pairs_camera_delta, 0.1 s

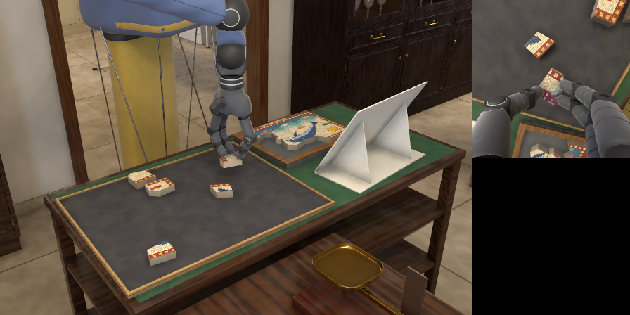R -9 -21 1388, 1 89 45, -77 -28 57, 26, tips 0 -25 176, 15 23 179, -15 23 178. Camera 710, -2 -89 -46

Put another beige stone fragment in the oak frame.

position x=+24 y=-24 z=+45 rotation rx=+0.0 ry=-3.6 rz=-1.8 grip=-15 thumb thumb_x=+0 thumb_y=+12 thumb_z=-4 index index_x=+0 index_y=-10 index_z=-3 middle middle_x=+0 middle_y=-10 middle_z=-3
